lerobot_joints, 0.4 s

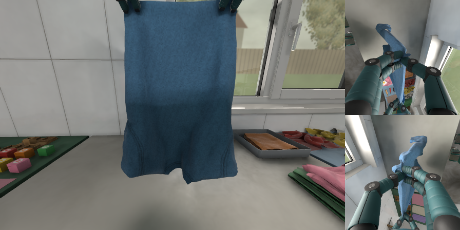R joints 113 56 -57 93 99 -103 -115, 479 -111 1240, 30 9 -95, -95 0 -30, 0, tips 0 -4 142, 12 7 145, -12 7 145. L joints 119 53 -65 90 102 -99 -115, 483 84 1241, 30 -8 -95, 95 -1 30, 0, tips 0 5 142, 12 -6 145, -12 -5 145. Torso joints 480. Base. Head 0 15. Camera 202 0 1083, 97 0 -26, 0 -100 0
{"right_j1.pos": 113.0, "right_j2.pos": 55.8, "right_j3.pos": -57.2, "right_j4.pos": 92.6, "right_j5.pos": 99.4, "right_j6.pos": -103.0, "right_j7.pos": -115.0, "right_grip.pos": 0, "right_thumb_x.pos": 0.0, "right_thumb_y.pos": -4.1, "right_thumb_z.pos": 141.8, "right_index_x.pos": 11.5, "right_index_y.pos": 6.7, "right_index_z.pos": 144.9, "right_middle_x.pos": -11.5, "right_middle_y.pos": 7.0, "right_middle_z.pos": 144.8, "left_j1.pos": 119.0, "left_j2.pos": 53.3, "left_j3.pos": -65.4, "left_j4.pos": 89.7, "left_j5.pos": 102.2, "left_j6.pos": -98.6, "left_j7.pos": -115.0, "left_grip.pos": 0, "left_thumb_x.pos": 0.0, "left_thumb_y.pos": 5.5, "left_thumb_z.pos": 142.3, "left_index_x.pos": 11.5, "left_index_y.pos": -6.5, "left_index_z.pos": 145.3, "left_middle_x.pos": -11.5, "left_middle_y.pos": -5.3, "left_middle_z.pos": 144.9, "t1.pos": 479.8, "forward.pos": 0.0, "left.pos": 0.0, "turn_left.pos": 0.0, "pan.pos": 0.0, "tilt.pos": 15.0}

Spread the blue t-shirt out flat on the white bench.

{"right_j1.pos": 113.4, "right_j2.pos": 55.9, "right_j3.pos": -57.8, "right_j4.pos": 92.4, "right_j5.pos": 99.8, "right_j6.pos": -102.6, "right_j7.pos": -115.2, "right_grip.pos": 0, "right_thumb_x.pos": 0.0, "right_thumb_y.pos": 12.3, "right_thumb_z.pos": 132.3, "right_index_x.pos": 11.5, "right_index_y.pos": -8.5, "right_index_z.pos": 137.5, "right_middle_x.pos": -11.5, "right_middle_y.pos": -8.2, "right_middle_z.pos": 137.4, "left_j1.pos": 118.7, "left_j2.pos": 53.6, "left_j3.pos": -65.2, "left_j4.pos": 90.0, "left_j5.pos": 102.3, "left_j6.pos": -98.2, "left_j7.pos": -115.0, "left_grip.pos": 0, "left_thumb_x.pos": 0.0, "left_thumb_y.pos": -12.3, "left_thumb_z.pos": 132.1, "left_index_x.pos": 11.5, "left_index_y.pos": 11.3, "left_index_z.pos": 136.3, "left_middle_x.pos": -11.5, "left_middle_y.pos": 10.5, "left_middle_z.pos": 136.8, "t1.pos": 480.4, "forward.pos": 0.0, "left.pos": 0.0, "turn_left.pos": 0.0, "pan.pos": 0.1, "tilt.pos": 15.0}
